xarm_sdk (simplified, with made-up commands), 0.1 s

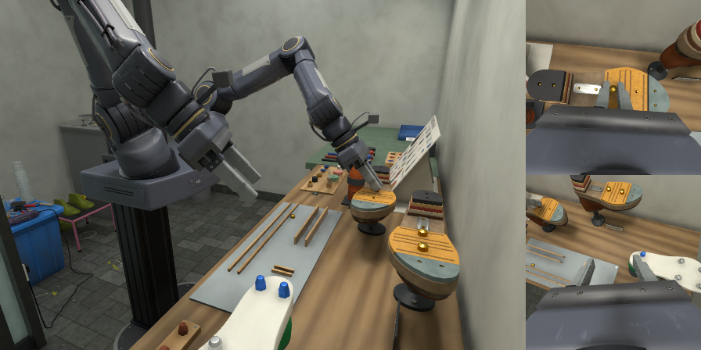R 503 -367 1068, 62 26 -74, 38 -93 0, 70. L 662 13 956, 62 0 -78, 0 -100 0, 13. Base. Camera 728 -788 1249, -41 85 -33, 90 43 -2
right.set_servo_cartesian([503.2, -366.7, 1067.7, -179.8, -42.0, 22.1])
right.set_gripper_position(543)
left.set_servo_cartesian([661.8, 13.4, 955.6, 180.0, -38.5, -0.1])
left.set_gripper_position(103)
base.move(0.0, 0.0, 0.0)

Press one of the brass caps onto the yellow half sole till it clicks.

right.set_servo_cartesian([503.7, -366.7, 1067.4, -179.7, -42.0, 22.1])
left.set_servo_cartesian([664.6, 13.8, 941.9, 179.9, -38.0, -0.1])
left.set_gripper_position(0)
base.move(-0.1, -0.1, 0.0)
